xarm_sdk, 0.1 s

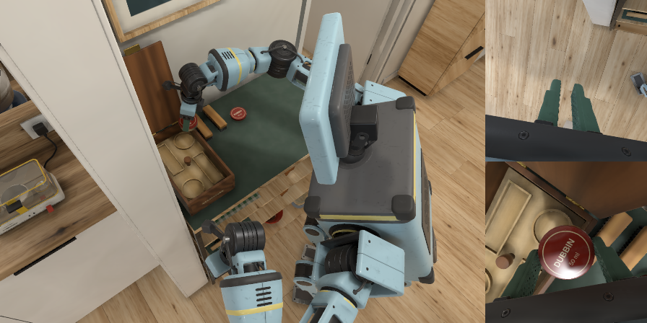R 660 -151 988, 21 5 -98, 17 -99 -1, 66. L 386 338 1040, 28 18 -94, -59 -75 -32, 16. Base. Camera 270 528 1918, 14 -51 -85, -96 -27 0
right.set_servo_cartesian([659.5, -150.8, 988.3, -179.3, -12.2, 9.7])
right.set_gripper_position(511)
left.set_servo_cartesian([385.6, 337.7, 1040.3, -161.5, -5.7, -40.1])
left.set_gripper_position(120)
base.move(0.0, 0.0, 0.0)

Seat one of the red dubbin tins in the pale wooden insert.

right.set_servo_cartesian([670.5, -129.4, 986.3, -179.7, -12.5, 18.8])
right.set_gripper_position(434)
left.set_servo_cartesian([385.6, 337.7, 1040.0, -161.5, -5.7, -40.1])
base.move(-0.2, 0.0, 0.0)
